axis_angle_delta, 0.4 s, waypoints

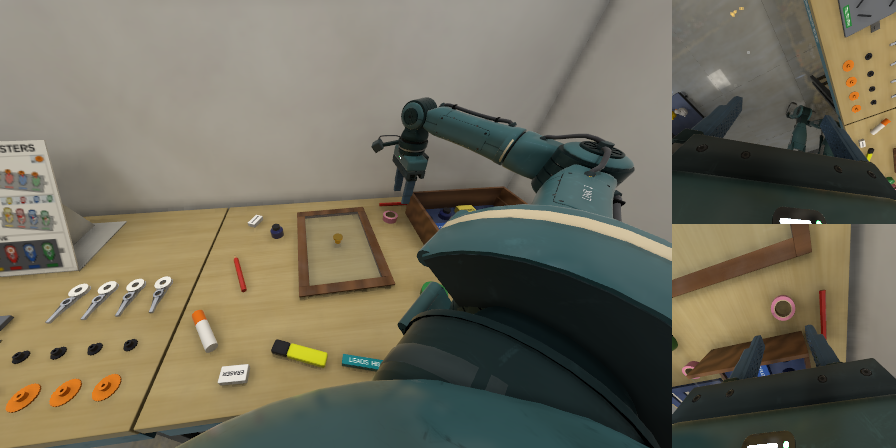R 346 -582 97, 1 0 -100, 78 -63 1, 58. L 425 446 286, 0 0 -100, 22 -98 0, 110. Base. Head -45 39. Camera 90 -60 435, 55 -55 -64, -71 -71 0

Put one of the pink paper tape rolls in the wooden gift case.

right position: 1.4 1.2 -4.1; rotation: 0.95 -0.28 -0.10 0.3
left position: 0.0 0.0 0.0; rotation: 0.37 0.29 -0.88 0.1
base: 0.0 0.0 0.0
